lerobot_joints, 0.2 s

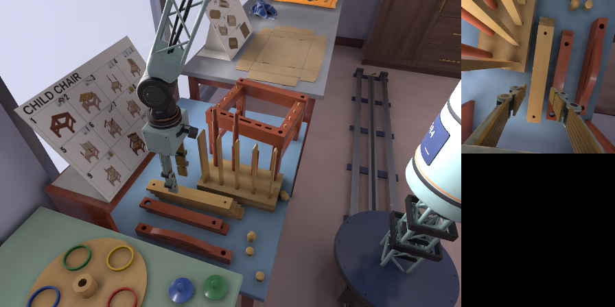R joints -18 66 88 0 27 16, 841 257 116, -1 -1 -100, -4 100 -1, 62. Torso joints 226. Base. Camera 479 778 819, 24 -68 -70, -94 -33 0
{"j1.pos": -17.7, "j2.pos": 65.9, "j3.pos": 88.4, "j4.pos": -0.3, "j5.pos": 26.6, "j6.pos": 15.6, "grip.pos": 35, "t1.pos": 226.0, "forward.pos": 0.0, "left.pos": 0.0, "turn_left.pos": 0.0}

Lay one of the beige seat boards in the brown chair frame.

{"j1.pos": -17.7, "j2.pos": 66.6, "j3.pos": 88.6, "j4.pos": 0.1, "j5.pos": 24.9, "j6.pos": 15.2, "grip.pos": 35, "t1.pos": 226.1, "forward.pos": 0.0, "left.pos": 0.0, "turn_left.pos": 0.0}
